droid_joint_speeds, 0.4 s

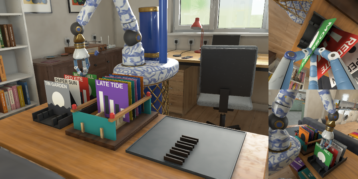R joints 12 16 -18 130 6 37 -33, 347 -161 200, -5 0 -100, 100 -1 -5, 4, tips 0 -12 147, 8 5 147, -7 5 148. Torso joints 541. Base. Camera 1295 792 502, -80 -52 -30, -53 85 -4

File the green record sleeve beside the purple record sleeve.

[-0.03, -0.10, -0.02, -0.02, -0.05, 0.11, 0.05, 1.00, 0.000, 0.029, -0.013, -0.034, -0.020, -0.021, 0.029, -0.018, -0.024, 0.000, 0.000, 0.000, 0.000]
